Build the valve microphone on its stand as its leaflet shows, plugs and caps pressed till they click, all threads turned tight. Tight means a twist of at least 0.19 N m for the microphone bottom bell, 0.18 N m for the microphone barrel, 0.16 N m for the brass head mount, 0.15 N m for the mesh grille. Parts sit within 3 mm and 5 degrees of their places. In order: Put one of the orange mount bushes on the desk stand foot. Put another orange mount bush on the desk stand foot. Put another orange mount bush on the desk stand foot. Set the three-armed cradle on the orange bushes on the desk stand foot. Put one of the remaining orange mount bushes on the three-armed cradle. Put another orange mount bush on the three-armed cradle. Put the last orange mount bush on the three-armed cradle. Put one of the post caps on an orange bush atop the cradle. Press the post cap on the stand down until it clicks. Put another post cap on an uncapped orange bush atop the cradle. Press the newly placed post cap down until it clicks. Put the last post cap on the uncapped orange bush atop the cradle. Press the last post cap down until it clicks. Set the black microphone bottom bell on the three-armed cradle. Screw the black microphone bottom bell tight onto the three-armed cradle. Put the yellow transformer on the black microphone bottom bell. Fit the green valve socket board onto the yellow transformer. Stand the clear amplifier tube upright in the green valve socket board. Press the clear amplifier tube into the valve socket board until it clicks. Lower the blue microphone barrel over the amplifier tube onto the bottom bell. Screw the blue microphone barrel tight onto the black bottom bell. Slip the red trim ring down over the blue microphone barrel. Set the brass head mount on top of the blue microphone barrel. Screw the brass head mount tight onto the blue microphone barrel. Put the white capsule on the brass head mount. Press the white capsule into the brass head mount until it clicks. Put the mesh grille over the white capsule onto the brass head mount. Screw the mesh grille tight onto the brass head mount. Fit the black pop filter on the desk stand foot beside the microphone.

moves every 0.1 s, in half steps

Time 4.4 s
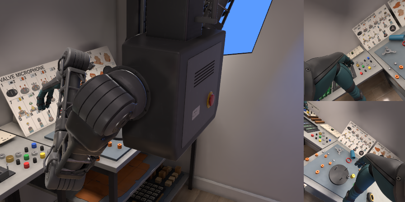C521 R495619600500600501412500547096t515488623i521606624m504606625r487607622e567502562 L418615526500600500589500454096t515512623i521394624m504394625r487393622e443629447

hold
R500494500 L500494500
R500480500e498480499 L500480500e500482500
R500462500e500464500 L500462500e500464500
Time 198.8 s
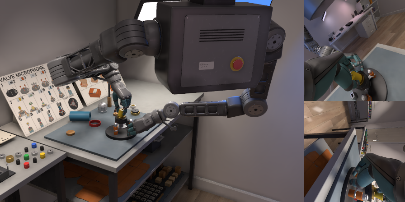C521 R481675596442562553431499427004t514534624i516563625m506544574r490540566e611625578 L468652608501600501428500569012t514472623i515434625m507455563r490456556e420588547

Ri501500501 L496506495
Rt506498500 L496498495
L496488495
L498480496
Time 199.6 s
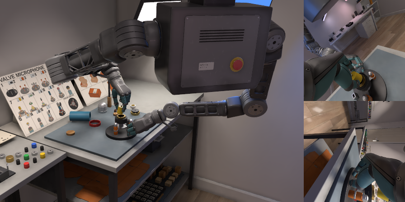C521 R481675596442562553432499427005t514532624i515561625m506544574r490540566e611626579 L467648608501600500428500569012t515472623i515435625m507455563r490456556e419586547

hold
Ri501502501
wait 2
L501502498503500492500
Rt507500501 L500502497506500485500
L498504496512500477500
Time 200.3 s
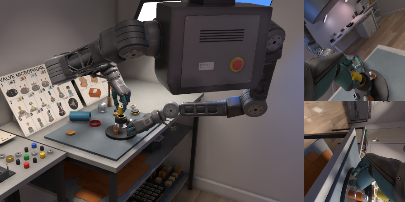C521 R481675596442562553432499427005t514532624i515560625m506544574r490540566e611625579 L467648607506600502428503569012t515472623i515435625m507455563r490456556e418586545

Rt507501501 L497504498514500473500
Ri501502501 L498504496512500477500
L497502498507500483500
hold
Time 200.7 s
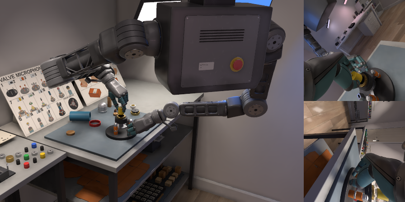C521 R481675596442562553432499427004t514533625i515561626m506544574r490540566e611626579 L467648607521597510429508570012t515472623i515435625m507455563r490456556e416587540

L500502497501500496500
hold
Rt507499500
L500500500
hold
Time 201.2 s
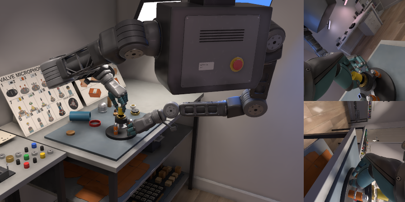C521 R481675596442562553432499427004t514533625i515560626m506544574r490540566e611626579 L467649607523597510429510570012t515472623i515435625m507455563r490456556e416587540

hold
hold
L501508498
L500514500498500499500
L501516498
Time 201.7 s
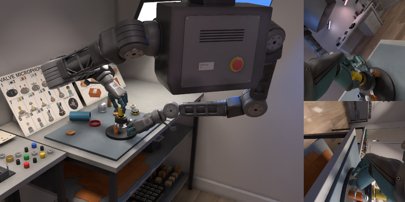C521 R481675596442562553432499427004t514533625i515560626m506544574r490540566e611626579 L467650608524597510429510570012t515472623i515435625m507455563r490456556e417588540

L501514498
L501514498
Ri501503500 L500512500
L501508498t501488498i503515496
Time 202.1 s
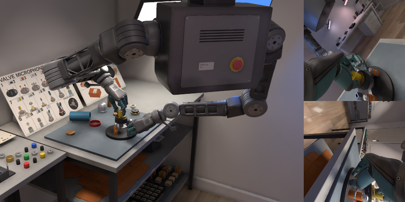C521 R481675596442562553432499427004t514533624i515561625m506544574r490540566e611626579 L467653608524597510429510570012t515472623i515435625m507455563r490456556e418589540

hold
Rt507500500
hold
Lt501489497i501510497
Lt500496499i500503499
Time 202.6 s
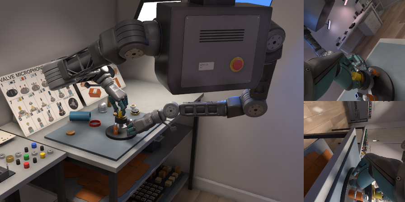C521 R481675596442562553432499427005t514533624i515562625m506544574r490540566e611626579 L467653608524597510429510570013t515474624i516436625m507455563r490456556e418589540

Lt500501500i500499500
Lt500503500i500497500
Lt500505500i500496500
Lt500507500i500492500m500501505r500502504
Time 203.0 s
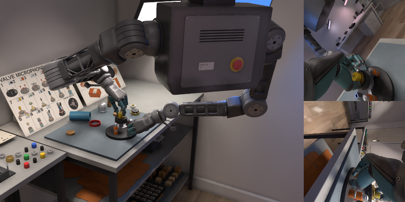C521 R481675596442562553432499427005t514533624i515562625m506544574r490540566e611626579 L467653608524597510429510570018t515477624i516433625m507455563r490456556e418589540

Ri502501501 Lt500504500i499494500m500500506r500503506
Rt507499500 Lm500500506r500503507
L498496499m499500506r500501506
Ri501501501 L493474495r500500504
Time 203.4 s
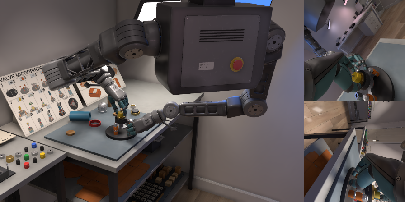C521 R480675596442562553432499427005t515532624i516561625m506544574r490540566e611626579 L467653608524597510429510570025t515481624i515427625m507456571r490460563e418589540

L491454499500498500500m500500503
L503458520497486505500r500500501
Rt507501501 L523482546495474511500m500500501
L545520564492468514500e530512551
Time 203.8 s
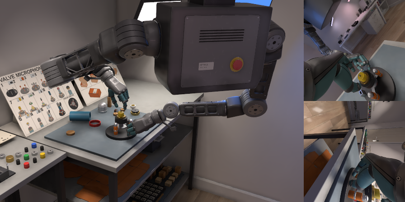C521 R480675596442562553432499427005t514532624i516560625m506544574r490540566e611625579 L468646612519598510423509563025t515481624i515426625m506456574r490460566e417587542

Ri501503502 L556550572492466514500t500499500e545522561
Rt507501500 L560566578492466514500e557528568
Ri501503501 L560570578492466514500
L558568576491466513500
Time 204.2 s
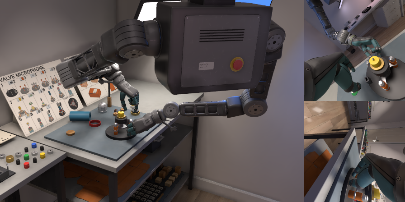C521 R481674596442562553432499427004t514532625i515560626m506544574r490540566e611625579 L479657627508599507410504542024t515480624i515426625m506456574r490460566e428592555

L554564573491468513500
L544552559493474510500
L531538539495482507500
Rt507501500i501503500 L515520520498490503500
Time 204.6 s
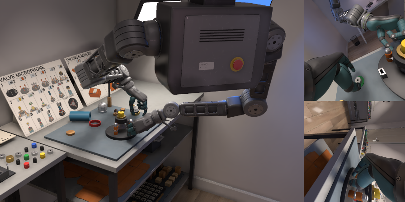C521 R481675596442562553432499427004t514533624i515560626m506544574r490540566e611625579 L488668639500600501403500525024t515480624i515426625m506456574r490460566e442595566

Ri501504500 L507508507
L502502501
hold
Ri501502501
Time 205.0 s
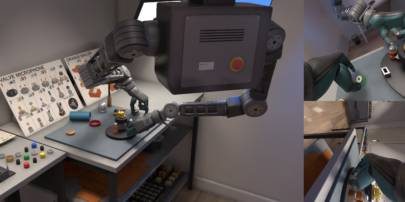C521 R481675596442562553432499427004t514533624i515562625m506544574r490540566e611625579 L489669641500600501403499523024t515480624i515426625m506456574r490460566e443596567

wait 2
Ri501502501 L500514497497498500500
L500528497
Ri501502501 L500534497
L500530497
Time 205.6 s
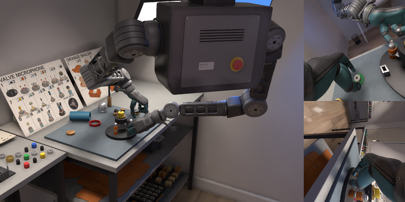C521 R481675596442562553432499427004t514533624i515561625m506544574r490540566e611625579 L488673640500600500403500522024t515480624i515426625m506456574r490460566e446597568

L500518497
Ri501502501
hold
hold
Ri501502501 L501502498t500495500i500505500
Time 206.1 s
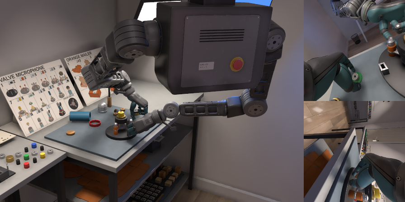C521 R481675596442562553432499427004t514533624i515561626m506544574r490540566e611625579 L488675640500600500403500522024t515480624i515427625m506456574r490460566e447598568

hold
Lt500495500i500505500
Lt500496500i500505500
Lt500496500i500505500
